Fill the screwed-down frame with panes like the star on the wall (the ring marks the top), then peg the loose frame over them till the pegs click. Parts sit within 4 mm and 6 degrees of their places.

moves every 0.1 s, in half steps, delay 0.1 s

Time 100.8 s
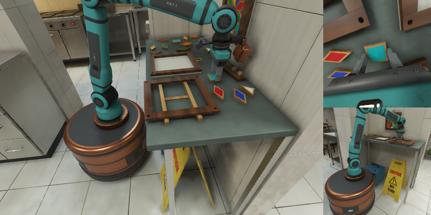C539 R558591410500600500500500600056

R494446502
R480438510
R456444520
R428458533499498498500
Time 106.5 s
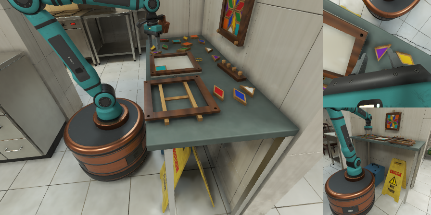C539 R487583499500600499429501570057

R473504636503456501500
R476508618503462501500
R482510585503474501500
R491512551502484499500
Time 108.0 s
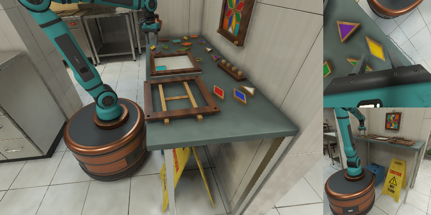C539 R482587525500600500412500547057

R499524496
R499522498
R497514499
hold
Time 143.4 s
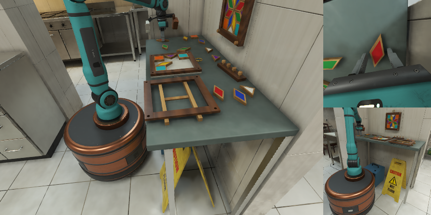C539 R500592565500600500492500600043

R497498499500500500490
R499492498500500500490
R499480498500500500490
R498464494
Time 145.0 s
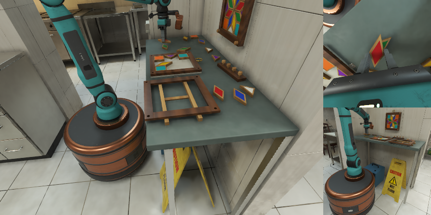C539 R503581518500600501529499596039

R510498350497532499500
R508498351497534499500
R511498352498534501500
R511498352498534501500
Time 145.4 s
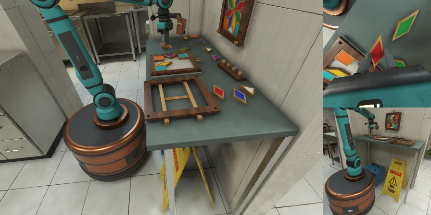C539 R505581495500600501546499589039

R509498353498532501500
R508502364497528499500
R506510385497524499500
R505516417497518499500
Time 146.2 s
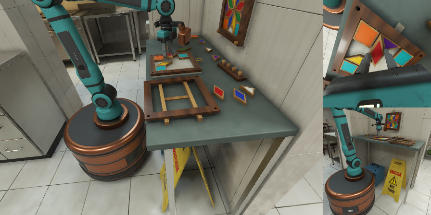C539 R507584467500600500563500577039

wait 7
R499498503
hold
hold
hold
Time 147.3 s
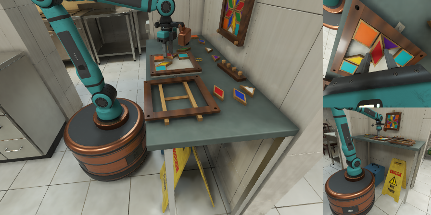C539 R507584467500600500563500577039

hold
R497502499
R497506499
R498512501500502500500
R498516501
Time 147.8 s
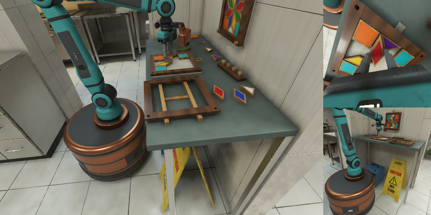C539 R507585467500600500564500577039

R498516501
R496514501500502500500
R498510501
R498506501500502500510
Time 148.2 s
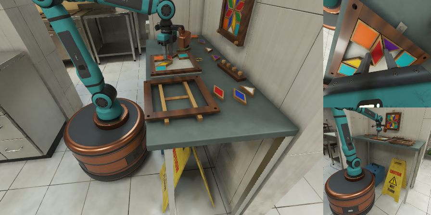C539 R507588467500600500564500576039

R498502501500500500504
R498498501
R499488503
R502478508500496500500
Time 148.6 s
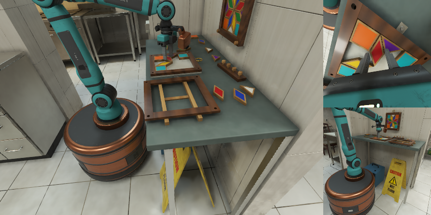C539 R507588467500600500564500576043

R514470525500488500500
R529470547500478500505
R548478573500466500500
R563486594500458500508
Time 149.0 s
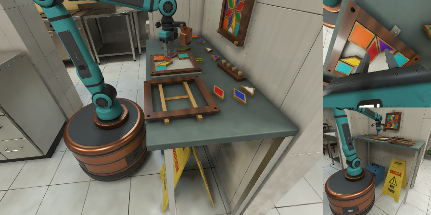C539 R511584473500600500557500582043

R569494606500452500500
R573496613500450500511
R574498615502448499500
R573500613502450499500
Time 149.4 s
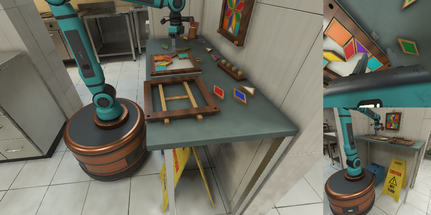C539 R522583490500600499533501594054

R566504603502454499500
R557508589502460499500
R539510563502472499500
R525510538502482499503
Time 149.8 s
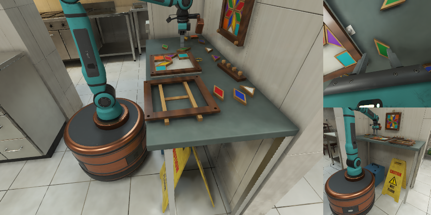C539 R532585505500600499510501600054

hold
hold
R500500500
hold
hold
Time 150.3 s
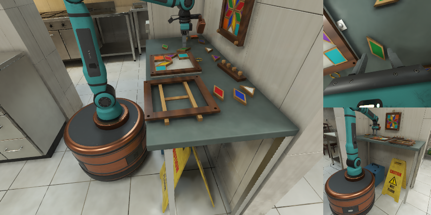C539 R534586508500600500506500600057

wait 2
R498504501
R498512501
R498520501
R497524499
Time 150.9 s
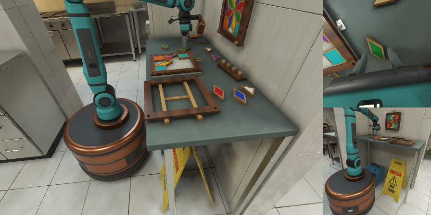C539 R534587508500600500506500600057

R497522499
R497520499
hold
R497506499
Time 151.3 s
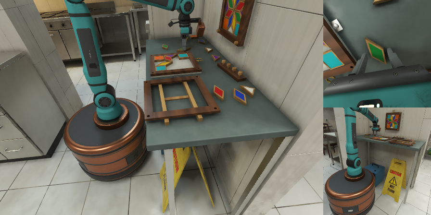C539 R534591508500600500506500600057

R497502499
R497500499500500500460
R500498500500500500460
R500498500500500500460
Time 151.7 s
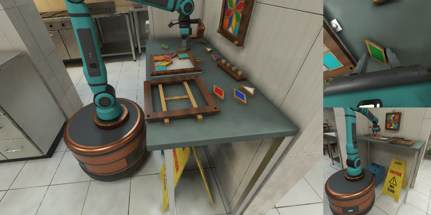C539 R534592508500600500506500600039

R498498501500500500490
R497496499500500500490
R497486499500500500490
R497474499500498500500
R496454495
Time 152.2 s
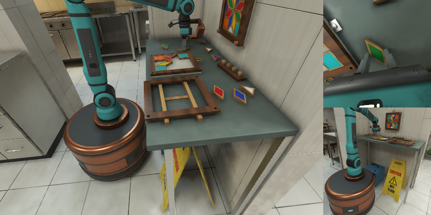C539 R534591508500600500506500600039

R493440485500494500500
R484442461500484500500
R473456433500474500500
R462474405500462500500
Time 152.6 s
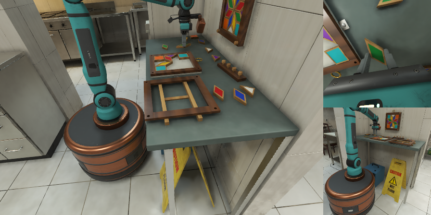C539 R532583505500600500501500600039

R457486388500456500500
R451494377500452500500
R451496375498450501500
R450498373497450499500
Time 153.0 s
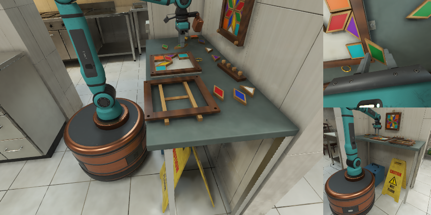C539 R526581487500600501477499597039

R450498373497450499500
R450498373500450500500
R450498373498450501500
R451498375498450501500
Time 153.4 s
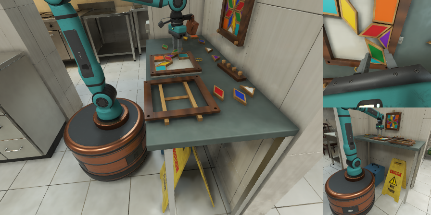C539 R518581467500600501451500587039

R452500379498450501500
R457506394498456501500
R465514415498466501500
R476518444498478501500
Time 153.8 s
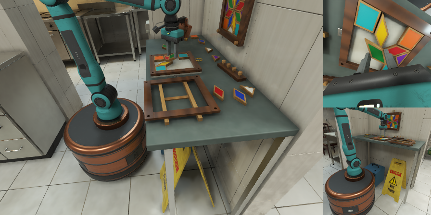C539 R512581450500600501432500573039

R487518471
hold
hold
R497500499
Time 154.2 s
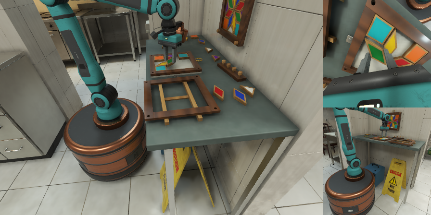C539 R509584443500600500425500567039

hold
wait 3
R498502501
R498506501
R498512501
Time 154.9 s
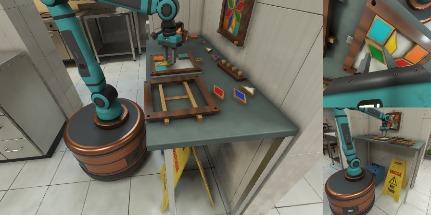C539 R509584443500600500425500567039

R498516501
R498516501500498500500
R497514499
R497510499
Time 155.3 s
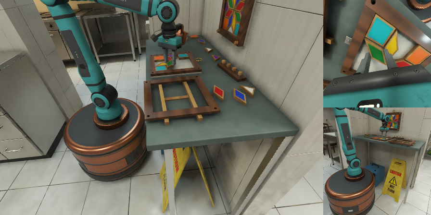C539 R509587443500600500425500566039

R497506499500498500510
R498502501500500500504
R498498501
R500490500
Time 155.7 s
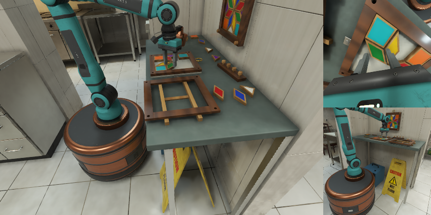C539 R509588443500600500425500566043

R505480494500498500500
R519470480500496500500
R536468460499492498503
R557476434500490500500
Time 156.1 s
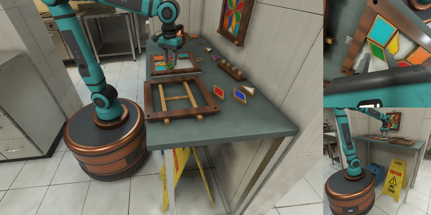C539 R510585441500600500424500565043

R574486414500486500503
R584494400500484500500
R589498395500482500500
R589498395499482498500
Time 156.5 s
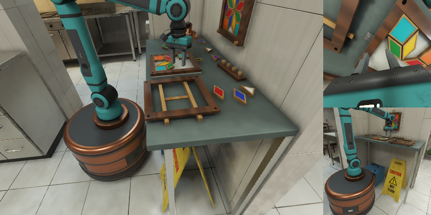C539 R522583428500600500419500559047

R591498394499482498503
R591498396499482498500
R591498394498484501500
R591498394498484501500
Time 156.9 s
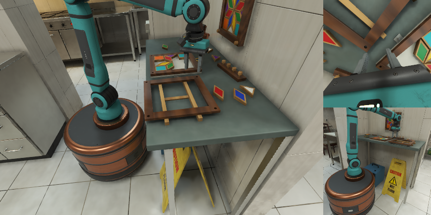C539 R537583411500600501414500551050

R591498394498484501503
R591498396499482498500
R589498397499482498500
R589498397499482498500
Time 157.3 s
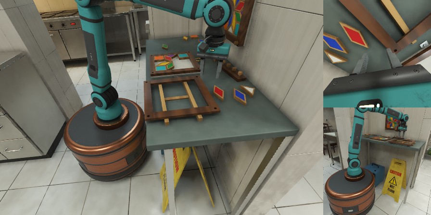C539 R552583394500600501409500542053

R589498397497482499503
R582502407498484501500
R569506420498486501500
R548510445
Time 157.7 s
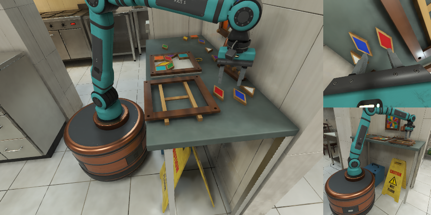C539 R566584378500600500406499534056

R528510468
R511506488499498498500
hold
hold
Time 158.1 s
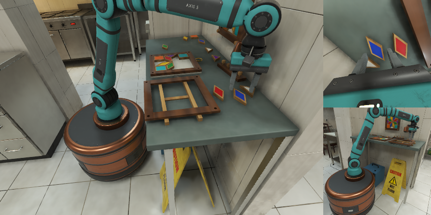C539 R571586372500600500405500531056

hold
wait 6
R499494503
hold
hold
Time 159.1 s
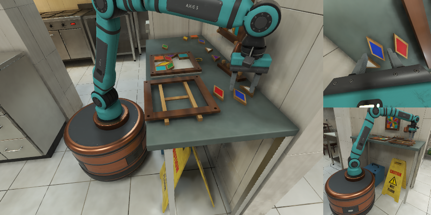C539 R571585372500600500405500531056

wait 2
R499506503
R499514503
R499522503
R499524503
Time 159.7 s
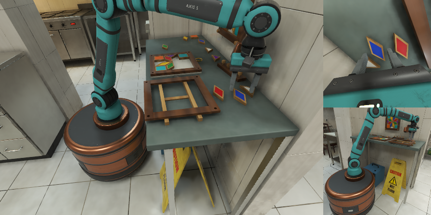C539 R571587372500600500405500531056

R499522503
R498520501
R498514501
hold
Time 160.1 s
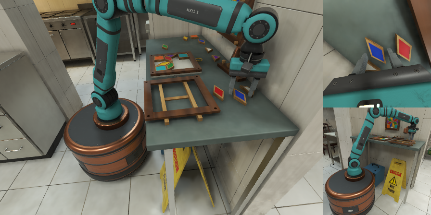C539 R571591372500600500405500531056

hold
hold
R499496503500500500460
R499496503500500500460
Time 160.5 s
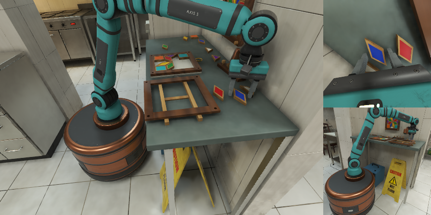C539 R571592372500600500405500531053

R499496503500500500460
R498498501500500500490
R498492501500500500490
R496480501500500500490
R495462504
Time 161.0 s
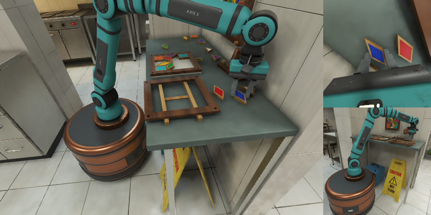C539 R571592372500600500405500531039

R492442509500498500500
R479438526500492500500
R459446550500482500500
R438462576500472500500
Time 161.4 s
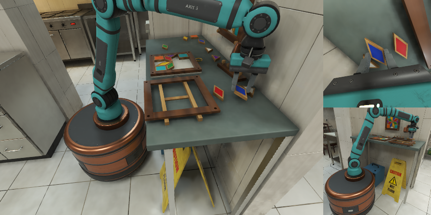C539 R570584374500600501404500529039

R420478598500464500500
R411488610500458500500
R406494615500456500500
R402496616500456500500
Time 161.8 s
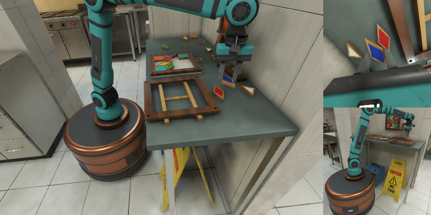C539 R558581389500600500400500509039

R402498616500456500500
R402498616500456500500
R403496618500456500500
R403496618501456502500
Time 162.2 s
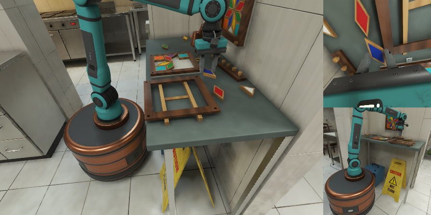C539 R542581407500600499401500484039

R403496618501456502500
R405498618503454501500
R404498616502454499500
R404498616502456499500
